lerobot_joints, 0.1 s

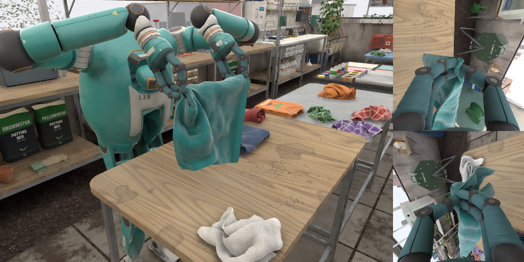R joints 87 69 -52 123 62 -88 -106, 522 -189 1136, 71 0 -71, -71 4 -71, 0, tips 0 -6 142, 12 7 145, -12 6 145. L joints 96 44 -58 113 -125 100 85, 525 56 1133, 71 2 -71, 71 6 71, 0, tips 0 8 143, 12 -10 145, -12 -9 144. Torso joints 481. Base. Camera 1027 -635 1317, -65 65 -39, 71 71 -1
{"right_j1.pos": 86.7, "right_j2.pos": 69.0, "right_j3.pos": -52.2, "right_j4.pos": 123.1, "right_j5.pos": 61.8, "right_j6.pos": -87.9, "right_j7.pos": -106.1, "right_grip.pos": 0, "right_thumb_x.pos": 0.0, "right_thumb_y.pos": -6.3, "right_thumb_z.pos": 142.5, "right_index_x.pos": 11.5, "right_index_y.pos": 6.8, "right_index_z.pos": 144.5, "right_middle_x.pos": -11.5, "right_middle_y.pos": 6.2, "right_middle_z.pos": 145.1, "left_j1.pos": 95.9, "left_j2.pos": 44.4, "left_j3.pos": -58.3, "left_j4.pos": 113.1, "left_j5.pos": -124.9, "left_j6.pos": 100.0, "left_j7.pos": 85.4, "left_grip.pos": 0, "left_thumb_x.pos": 0.0, "left_thumb_y.pos": 8.3, "left_thumb_z.pos": 142.8, "left_index_x.pos": 11.5, "left_index_y.pos": -9.6, "left_index_z.pos": 144.9, "left_middle_x.pos": -11.5, "left_middle_y.pos": -8.7, "left_middle_z.pos": 144.4, "t1.pos": 481.5, "forward.pos": 0.0, "left.pos": 0.0, "turn_left.pos": 0.0}

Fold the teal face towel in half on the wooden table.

{"right_j1.pos": 86.5, "right_j2.pos": 69.4, "right_j3.pos": -52.1, "right_j4.pos": 123.3, "right_j5.pos": 61.9, "right_j6.pos": -87.6, "right_j7.pos": -106.3, "right_grip.pos": 0, "right_thumb_x.pos": 0.0, "right_thumb_y.pos": 11.5, "right_thumb_z.pos": 132.4, "right_index_x.pos": 11.5, "right_index_y.pos": -7.4, "right_index_z.pos": 137.7, "right_middle_x.pos": -11.5, "right_middle_y.pos": -9.7, "right_middle_z.pos": 137.0, "left_j1.pos": 95.9, "left_j2.pos": 44.5, "left_j3.pos": -58.3, "left_j4.pos": 113.2, "left_j5.pos": -124.9, "left_j6.pos": 100.0, "left_j7.pos": 85.4, "left_grip.pos": 0, "left_thumb_x.pos": 0.0, "left_thumb_y.pos": -10.1, "left_thumb_z.pos": 132.6, "left_index_x.pos": 11.5, "left_index_y.pos": 5.5, "left_index_z.pos": 137.8, "left_middle_x.pos": -11.5, "left_middle_y.pos": 4.3, "left_middle_z.pos": 138.4, "t1.pos": 481.5, "forward.pos": -0.1, "left.pos": 0.0, "turn_left.pos": 0.0}
